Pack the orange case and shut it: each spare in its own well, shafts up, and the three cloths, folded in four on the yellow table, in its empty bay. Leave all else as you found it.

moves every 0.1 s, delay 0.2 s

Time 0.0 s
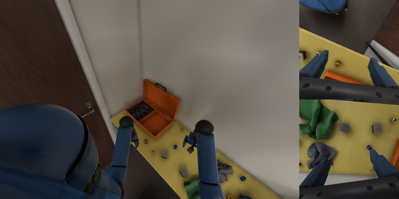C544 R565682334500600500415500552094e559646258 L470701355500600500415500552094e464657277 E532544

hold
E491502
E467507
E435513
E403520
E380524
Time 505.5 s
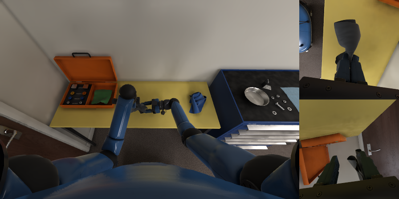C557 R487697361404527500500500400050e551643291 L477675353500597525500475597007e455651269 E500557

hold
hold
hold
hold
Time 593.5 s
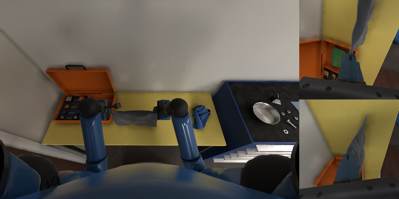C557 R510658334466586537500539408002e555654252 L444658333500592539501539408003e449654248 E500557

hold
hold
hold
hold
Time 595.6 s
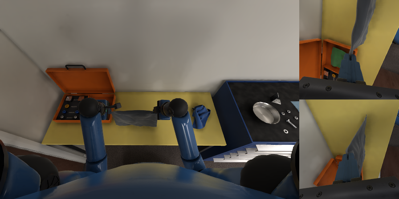C558 R510659333466587536500539408002e555653251 L444659333500592539501539408003e449654247 E500557

B448499501
B445499502
R500499499 B448500502
B456500501
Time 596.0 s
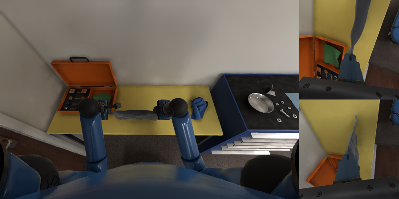C557 R510658334466586537501539408002e555654256 L445658334500592539501539408003e449654252 E500557

B469499501
B483500501
hold
hold
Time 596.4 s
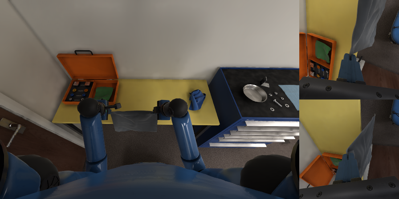C557 R510658334466586537500540408002e555654254 L444658334500592540501540408003e449654250 E500557

hold
hold
hold
hold
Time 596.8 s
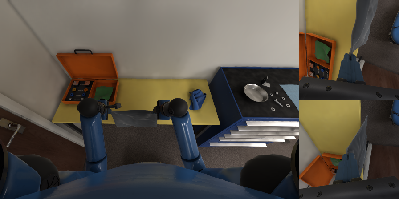C558 R510659333466587536500539408002e555653251 L444659333500592539501539408003e449654246 E500557

hold
hold
hold
hold
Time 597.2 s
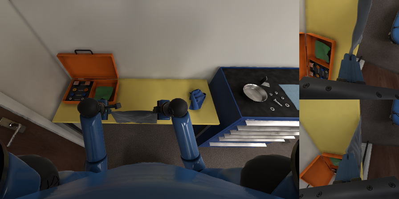C557 R510658334466586537500539408002e555654253 L444658334500592539501539408003e449654248 E500557

hold
hold
hold
hold
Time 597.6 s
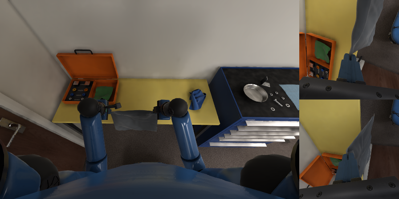C557 R510658334466586536500539408002e555654252 L444658333500592539501539408003e449654248 E500557

hold
hold
hold
hold
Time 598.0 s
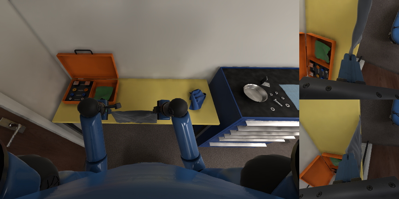C557 R510658334466586537500539408002e555654252 L444658333500592539501539408003e449654248 E500557

hold
hold
hold
hold
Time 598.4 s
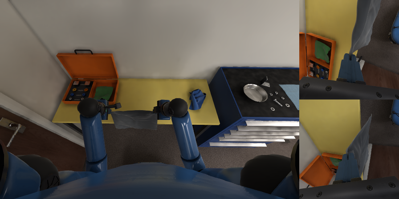C557 R510658334466586537500539408002e555654252 L444658333500592539501539408003e449654248 E500557

hold
hold
hold
hold
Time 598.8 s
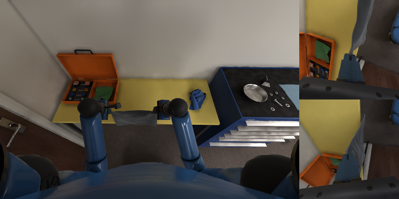C557 R510658334466586537500539408002e555654252 L444658333500592539501539408003e449654248 E500557

hold
hold
hold
hold
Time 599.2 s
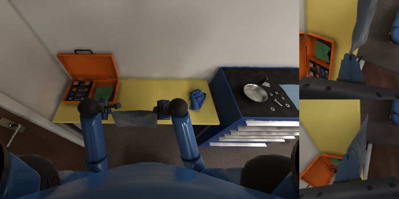C557 R510658334466586537500539408002e555654252 L444658333500592539501539408003e449654248 E500557

hold
hold
hold
hold
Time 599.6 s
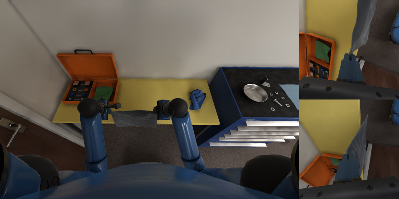C557 R510658334466586537500539408002e555654252 L444658333500592539501539408003e449654248 E500557

hold
hold
hold
hold
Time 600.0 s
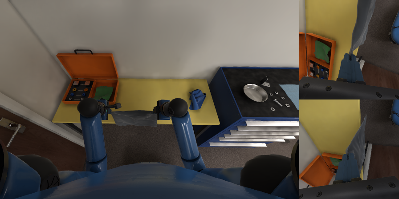C557 R510658334466586537500539408002e555654252 L444658333500592539501539408003e449654248 E500557

hold
hold
hold
hold
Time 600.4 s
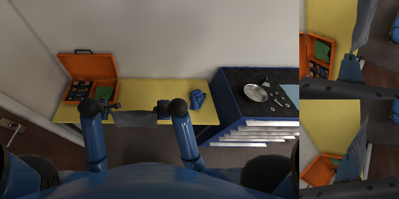C557 R510658334466586537500539408002e555654252 L444658333500592539501539408003e449654248 E500557

hold
hold
hold
hold
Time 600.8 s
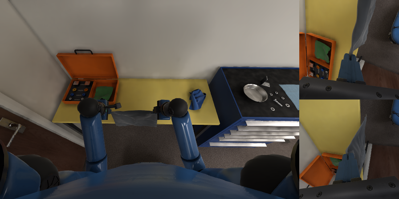C557 R510658334466586537500539408002e555654252 L444658333500592539501539408003e449654248 E500557

R500506499499500500500 L500506499499500500500
R501513497498500499500 L501513498498500500500
R501519496498501499500 L501519497497500500500
R501522496497501499500 L501522496497500500500
R501524497497500499500 L501524497497501500500
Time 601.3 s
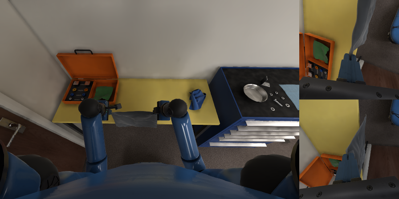C557 R510661333466587535501538407002e556654251 L445661333500593538500538407003e449654246 E500557

R501525498496500499500 L501524498496501500500
R501524499495501499500 L500524499495500500500
R500524501495501498500 L500524501495500500500
R500523503495501497500 L500523503495500500500
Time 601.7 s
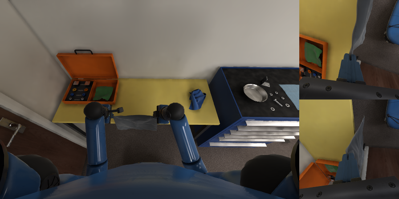C557 R510672332468589531500533405002e557654247 L445672332500595532500532405003e449653243 E500557

R500521505495501497500 L500522505494500500500
R500519509495500497500 L500519509494500500500
R501517512495500497500 L500516512496500500500
R501513516496501497500 L500513516496500500500
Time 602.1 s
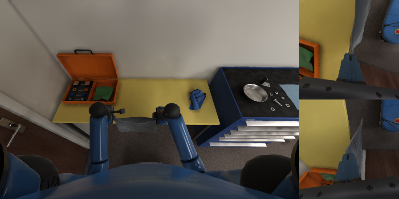C557 R510682333471593524500525403002e556654249 L445682333500597524500524403003e449654244 E500557

R500511519496501497500 L500511519496500500500
R500510521496500496500 L501509521497500500500
R500509521496500496500 L501509522497500500500
R500508521497501497500 L500509522496500500500
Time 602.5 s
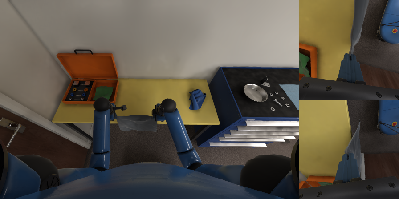C557 R511689340476595518500518402002e553653258 L445689340500598517500517402003e448653253 E500557

R500508522497501497500 L500508521496500500500
R501508522496500496500 L500507521497500500500
R501507522496500496500 L500507522497500500500
R500506522 L500507523
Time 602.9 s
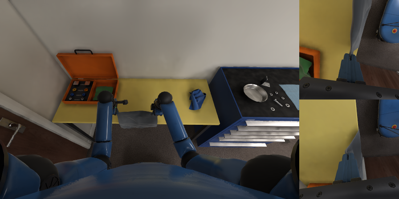C557 R510693350481597512500512401002e549651269 L445693350500599512500512401003e448652265 E500557

R500506523500500498500 L500506523
R500505523500500498500 L500504523
R500503524501501498500 L500503523
R500503524 L500504524
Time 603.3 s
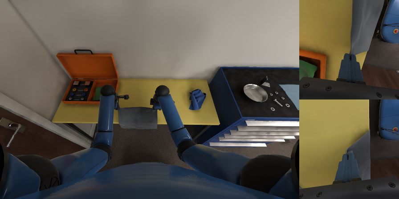C557 R511696360485599508500509400002e545647280 L445696360500600509500509400003e448649276 E500557

R500504524501500499500 L500504524
R500503524501500498500 L500503524501500500500
R500503524 L500503524
R500502522501500499500 L500502522502500500500
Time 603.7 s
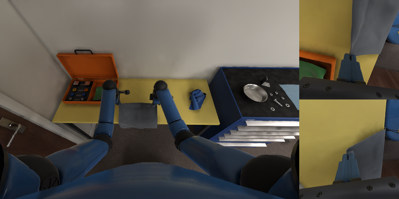C557 R511698369488599509500509400002e543643289 L445698369500600509500509400003e448645286 E500557

R500502520502500499500 L501501520503500500500
R500501519503500499500 L501501519503500500500
R500501518504500500500 L500501518504500500500
R501501518504500500500 L500501518504500500500
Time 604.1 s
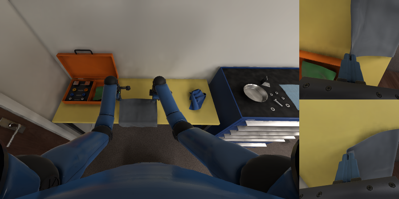C557 R511700381490599511500511401002e541637298 L445700381500599511500511401003e447641294 E500557

R501501518504500500500 L500501518504500499500
R500500519504500500500 L500501519504500499500
R500500518504500500500 L500500518504500500500
R500500516504500500500 L500500516504500500500
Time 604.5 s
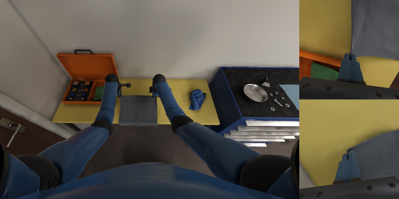C557 R511700389490598516500517401002e540633304 L445700389500599516500516401003e447637300 E500557

R500500512503500500500 L500500512503500500500
R500500506 L500499507
R500499502
L500500499
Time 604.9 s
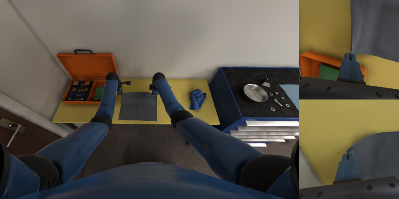C557 R511701396490597521500522402002e539629308 L445701396501598521500521402003e447634304 E500557

hold
hold
hold
R500500499
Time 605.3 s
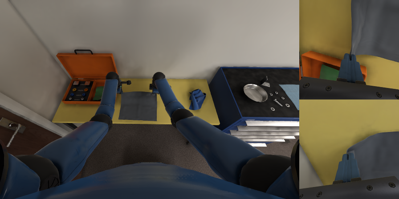C557 R511701397490597522500522402002e539628309 L445701397500598522500522402003e447634305 E500557

L500500499
hold
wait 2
R500499493499500499500 L499499495
R500499487498501498500 L498499490499501501500
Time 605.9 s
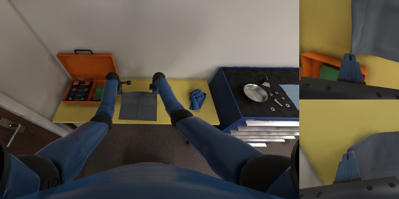C557 R511701397490597522500522402002e539629308 L445701396500598522500522402003e447634304 E500557

R499498481498502497500 L498498487497501501500
R499497478497503496500 L498497485497502500500
R500498477497503496500 L497498483497502500500
R500499478497502496500 L497498483497502500500
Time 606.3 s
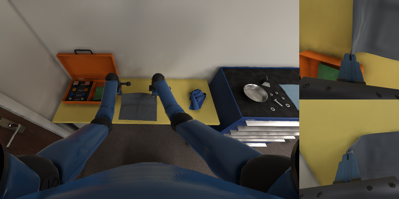C557 R510700393492598520499520402002e539632304 L445701394500598520499520402003e447636302 E500557

R500502478496502497500 L498501483497501500500
R499504479496502498500 L499504482497501501500
R500507479497501499500 L500507480497501501500
R501509479497500500500 L500508480497500500500
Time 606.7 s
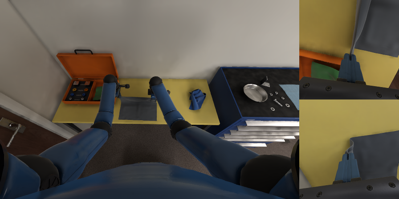C557 R510700382499599515496515401002e538637298 L443700386500599516496516401003e447640297 E500557

R500509479497500500500 L500509480497500500500
R500509480497500500500 L500509480497500500500
R500509481497500500500 L500509481497500500500
R499509483497500500500 L500510482497500500500
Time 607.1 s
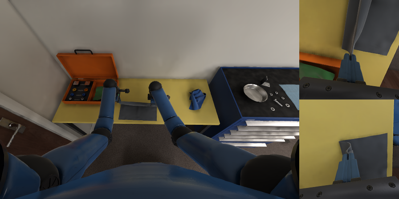C557 R510703374500599512495511401002e539641292 L443703378500599512495512401003e447643290 E500557

R500510484497500500500 L500510484497500500500
R500509485497500500500 L500509485497500500500
R500509485497500500500 L500509486497500500500
R500509486497500500500 L500510486497500500500
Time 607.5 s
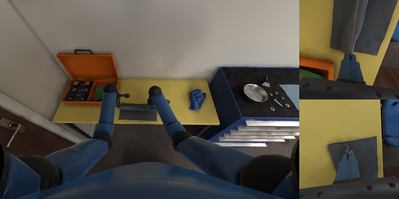C557 R510708365500600507495507400002e541643287 L443708369500600507495507400003e447646285 E500557

R500510487496500500500 L500509487497500500500
R500510489 L500509489497500500500
R500509493498500500500 L500509493
R500507497 L500508498499500500500
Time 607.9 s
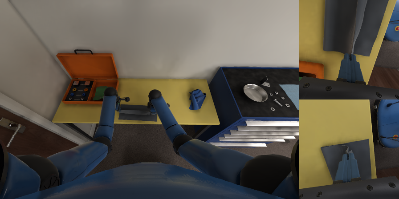C557 R510712359500600502495502400002e541645284 L443712363500600502495502400003e447647282 E500557

R500507501 L500507501
R500507503 L500507503
R500507503 L500507503
R500507503 L500506503
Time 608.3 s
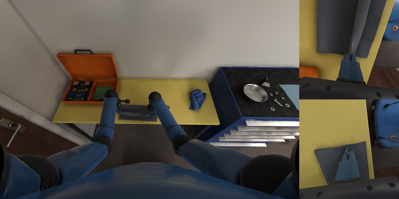C557 R510716357500600500495500400002e541645284 L443716361500600500495500400003e447647282 E500557

L500504501
L500501500
hold
hold
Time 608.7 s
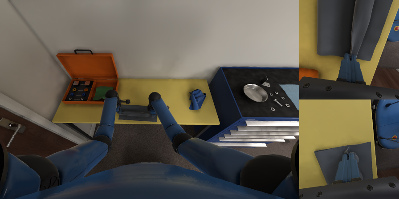C557 R510719358500600500495500400002e541644286 L443719362500600500495500400003e447646283 E500557

R500501501 L500502501
R501503502 L500503502
R501503503 L500503503
R500503503 L500504502
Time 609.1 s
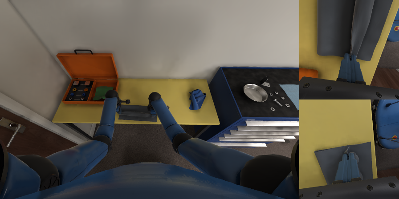C557 R510719358500600500495500400002e541644286 L443719363500600500495500400003e447646284 E500557

L499504501
hold
hold
hold
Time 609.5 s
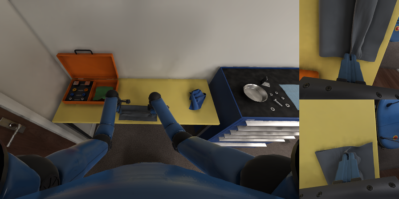C557 R510720359500600500495500400002e540643287 L443720363500600500495500400003e447646285 E500557

hold
hold
hold
R500502500 L500502500
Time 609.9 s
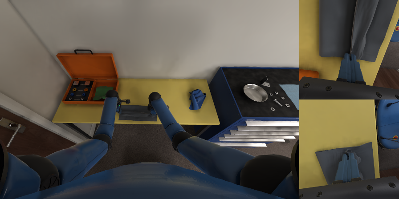C557 R510720359500600500495500400002e540643287 L443720363500600500495500400003e447646285 E500557

R500503500 L500503500
R500504500 L500504500
R500504500 L500504500
R500504500
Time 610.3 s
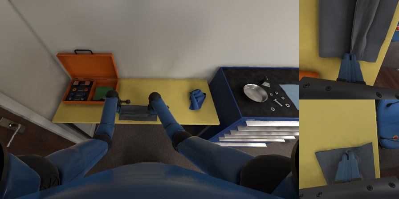C557 R510721359500600500495500400002e540643287 L443721364500600500495500400003e447646285 E500557

hold
L500503500
hold
R500504499500499501510 L500503499499500500508
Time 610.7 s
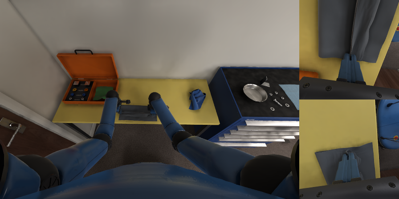C557 R510721360500600500495500400002e540643288 L443721364500600501495501400003e447646286 E500557

R500504498500499501509 L500503498
R500504496499500500515 L500503496500500500516
R500503496 L500503495
R500503496500500500511 L499503494499500500508
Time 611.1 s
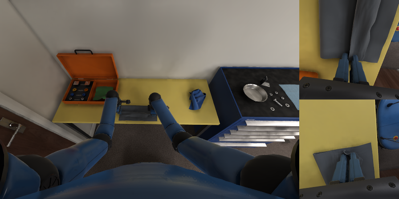C557 R510721359500600500496500400012e540643287 L443721364500600500495500400017e447646286 E500557

R500503495 L499503494
R500502495500500500511 L500503494500500500509
R500503496 L500503494
R500503497499500500506 L499503494500500501508
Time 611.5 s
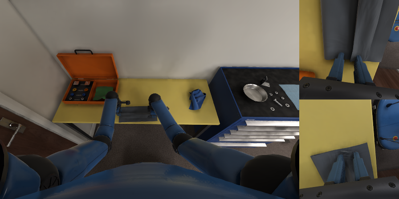C557 R510721358500600501496501400028e541644286 L443721362500600500495500400033e447646284 E500557

R500503496 L499503494
R500503496 L500503495499500500500
R500503496 L500503496
hold
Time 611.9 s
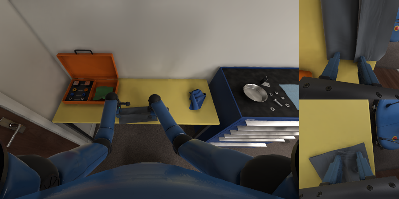C557 R510721356500600501496501400035e541645285 L443721359500600501495501400043e447648281 E500557

hold
hold
R500498498 L499498499
R500492498499500500503 L499492499500500500503
R499486500 L499487500
